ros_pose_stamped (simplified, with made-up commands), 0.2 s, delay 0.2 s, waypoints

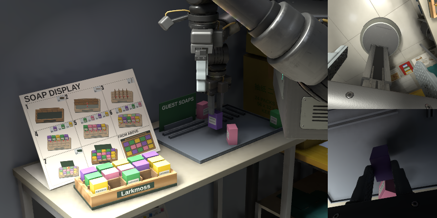R 295 -582 101, 0 0 -100, -69 -73 0, 29. L 313 50 428, 0 0 -100, 0 -100 0, 110. Base. Camera 259 1253 821, 11 -92 -36, -99 -11 -2
right_pose: {position: {x: 0.2949, y: -0.5821, z: 0.1014}, orientation: {x: -0.929, y: 0.370, z: -0.002, w: 0.001}}
right_gripper: {position: 0.0293}
left_pose: {position: {x: 0.3131, y: 0.0502, z: 0.4277}, orientation: {x: -1.000, y: -0.001, z: 0.001, w: 0.000}}
left_gripper: {position: 0.1100}
base: {forward: 0.0000, left: 0.0000, turn_left: 0.000}

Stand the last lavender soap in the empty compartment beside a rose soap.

right_pose: {position: {x: 0.3290, y: -0.5279, z: 0.1314}, orientation: {x: -0.948, y: 0.319, z: -0.003, w: 0.002}}
right_gripper: {position: 0.0246}
left_pose: {position: {x: 0.3129, y: 0.0506, z: 0.4278}, orientation: {x: -1.000, y: -0.001, z: 0.000, w: 0.000}}
base: {forward: 0.0000, left: -0.0001, turn_left: 0.000}
